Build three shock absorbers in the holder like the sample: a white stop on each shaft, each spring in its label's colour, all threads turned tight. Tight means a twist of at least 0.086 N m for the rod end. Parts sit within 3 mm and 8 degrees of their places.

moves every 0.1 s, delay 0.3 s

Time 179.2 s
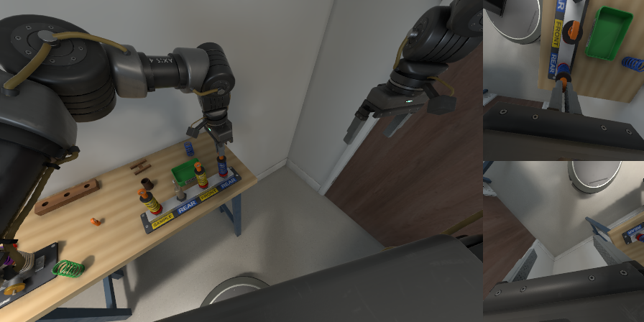C549 R585573334500600500403500477110e622484285 L485609354500600500446500584007e444524310

L500500499500566500500
L500500499500567500500e505491496
L499500500500566500500e502496498
L499500500500565500500e501500500
L499500500500566500500e501499500
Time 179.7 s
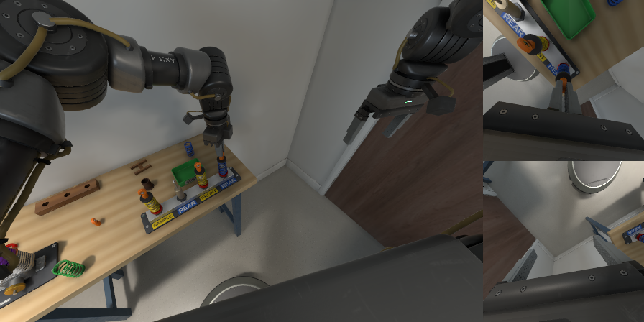C549 R585573334500600500403500477110e622485285 L485609354500600500549500587007e447517308

L499500500500566500500e502498499
L499500500501566501500e502498499
L499500500501566501500e501500500
L499500500501566501500e501500500
L499500501500562500522e500501500
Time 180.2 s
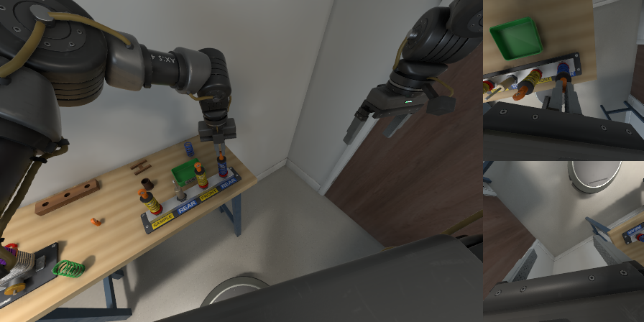C549 R585573334500600500403500477110e622485285 L485609354500600499600500505007e447517307

L499500501500541500500
L499500501500519500500
hold
hold
hold
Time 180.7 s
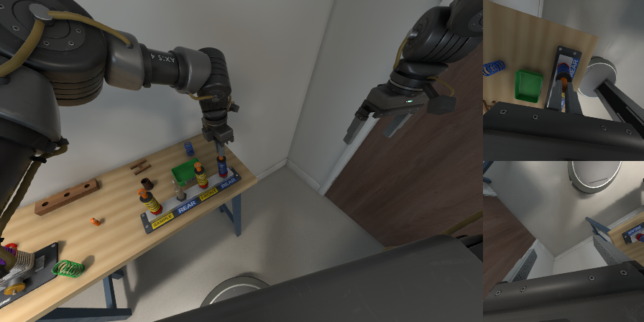C549 R585573334500600500403500477110e622484285 L485609354500600500558499418015e447516307

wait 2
L500499499501499500500
L501499499501494500500
L501499499500474500500
L501500500499451500500
L500500500500438500500
